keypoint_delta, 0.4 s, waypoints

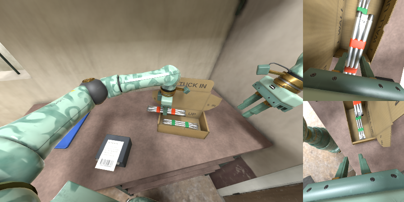R 352 287 254, -34 94 6, 18 1 98, 30. L 76 410 368, 1 100 3, -19 3 -98, 38. Base. Head 15 43. Camera 1379, 0 68 73, 100 0 0

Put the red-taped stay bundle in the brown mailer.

R500500500 L594502485503500507501500496 B500500500
